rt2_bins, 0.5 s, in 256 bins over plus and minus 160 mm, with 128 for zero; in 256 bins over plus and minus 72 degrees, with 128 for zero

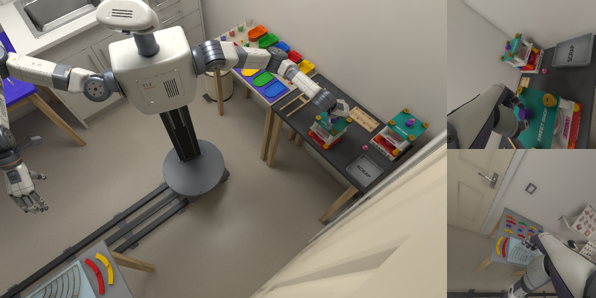R 390 -488 404, 0 0 -100, 100 0 0, 96, tips 15 -12 123, 21 106 124, 4 106 125, -13 107 122, -28 104 102. L 330 716 173, -27 8 -96, -29 -96 0, 10, tips 15 -31 124, 15 -67 125, 6 -45 63, -10 -43 56, -22 -41 51. Base. Camera 891 60 1276, -46 9 -88, 30 95 -6

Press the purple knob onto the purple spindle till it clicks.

0 128 128 128 128 128 128 0 128 128 128 128 128 128 128 128 128 128 128 128 128 128 128 127 129 135 124 117 128 218 127 134 129 128 122 129 128 128 130 128 128 128 128 128 128 128 128 128
